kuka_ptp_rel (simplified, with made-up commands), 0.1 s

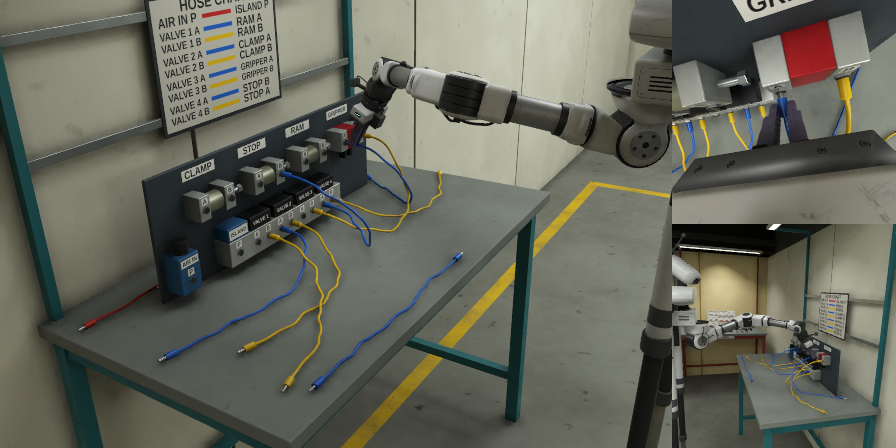R joints -34 106 99 76 -87 -64 -44, 954 -42 204, 49 -1 -87, -2 -100 0, 12. Torso joints 663. Base. Camera -37 1476 769, 52 -75 -41, -83 -56 -4

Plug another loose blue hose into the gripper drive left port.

PTP_REL {A1 0.87, A2 0.39, A3 1.08, A4 -1.44, A5 -1.13, A6 0.65, A7 0.76}
GRIP(0.0)
